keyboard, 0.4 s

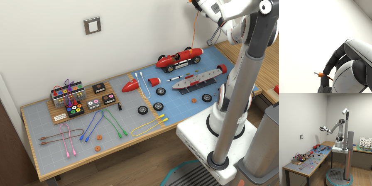R 251 744 1336, -40 21 89, -47 -88 0, 0, tips 25 52 154, 27 77 156, 9 64 89, -14 61 80, -31 59 72. Base. Camera 1269, -1 73 69, 100 1 0

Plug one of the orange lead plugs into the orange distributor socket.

> a63 s52 i3 q14 l7
